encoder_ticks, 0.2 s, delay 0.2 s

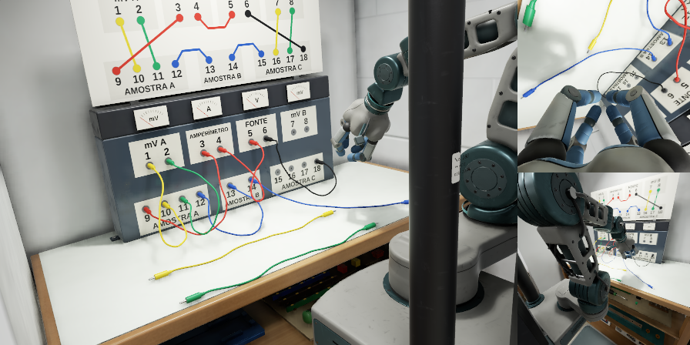R joints 93 -102 -24 137 12 25 11, 428 -173 174, 66 -9 -74, 73 -16 67, 20, tips 0 -19 157, 19 0 158, 0 19 158, -19 0 157. Torso joints 582. Base. Camera -341 549 441, 83 -49 -28, -53 -84 -10
3107,890,1779,3607,2183,2335,2168,20,0,-19,157,19,0,158,0,19,158,-19,0,157,582,0,0,2048

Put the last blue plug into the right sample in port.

3100,848,1808,3507,2416,2495,2161,20,0,-19,157,20,0,158,0,19,158,-19,0,158,582,0,0,2048
